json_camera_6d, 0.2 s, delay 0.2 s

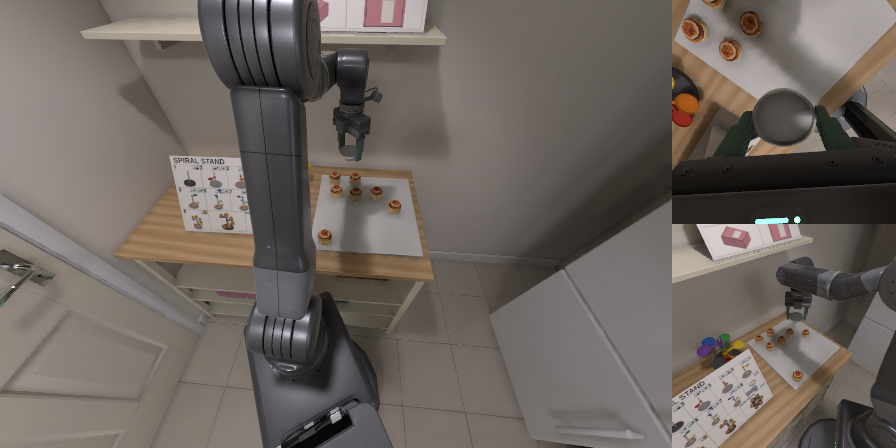R 44 -230 710, 0 64 77, 63 60 -50, 68. Base. Head -24 50. Camera 1578, 0 -64 -77
{"arm": {"position": [0.044, -0.230, 0.710], "rotation": [0.775, -0.489, 0.401, 0.632, 0.595, -0.496], "gripper": 0.068}, "base": [0.000, 0.000, 0.000], "head": [-0.421, 0.873]}

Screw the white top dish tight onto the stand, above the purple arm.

{"arm": {"position": [0.043, -0.231, 0.711], "rotation": [0.775, -0.489, 0.401, 0.632, 0.594, -0.497], "gripper": 0.063}, "base": [0.051, 0.091, 0.000], "head": [-0.422, 0.871]}
